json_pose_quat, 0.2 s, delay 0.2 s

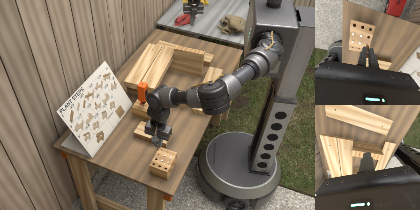R 423 -289 315, 0 0 -100, -97 -23 0, 0. L 483 518 164, 1 0 -100, 97 -23 1, 8. Base. Camera 319 1454 1338, 13 -70 -70, -98 -17 0
{"right": {"position": [0.423, -0.289, 0.315], "rotation": [0.000, -0.785, 0.620, -0.002], "gripper": 0.000}, "left": {"position": [0.483, 0.518, 0.164], "rotation": [0.001, 0.785, 0.619, 0.005], "gripper": 0.008}, "base": [0.000, 0.000, 0.000]}

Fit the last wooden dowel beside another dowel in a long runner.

{"right": {"position": [0.423, -0.290, 0.316], "rotation": [0.001, -0.785, 0.620, -0.002]}, "left": {"position": [0.444, 0.408, 0.187], "rotation": [-0.001, 0.786, 0.619, 0.002], "gripper": 0.000}}
